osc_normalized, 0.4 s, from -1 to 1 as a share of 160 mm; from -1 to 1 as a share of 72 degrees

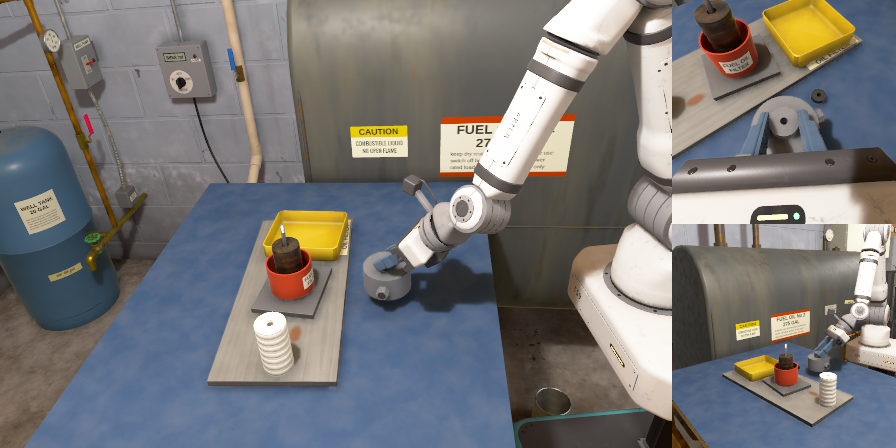R 526 -56 92, 59 -45 -67, -60 -80 0, 33. Camera 592 709 679, 2 -84 -55, -99 4 -9

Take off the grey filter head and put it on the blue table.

[-0.005, -0.001, -0.133, 0.000, 0.000, 0.000, 0.98]
